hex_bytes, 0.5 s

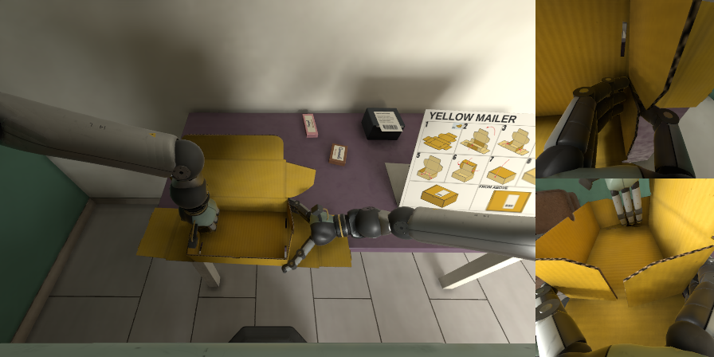R 38 625 295, -94 34 4, 5 0 100, 126, tips 0 -100 127, 23 95 133, 0 91 136, -23 91 135. L -191 635 332, -12 97 19, -99 -13 4, 0, tips 0 10 144, 23 -3 144, 0 -5 145, -23 -7 145. Base. Head 0 52. Camera 661, 0 79 61, 100 0 0

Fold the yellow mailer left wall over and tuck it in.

8378038068578048CF0008007FA7F48008008008007F28048007F480B800800800800800800FFF800800800800800800800800800800800800800800800800800
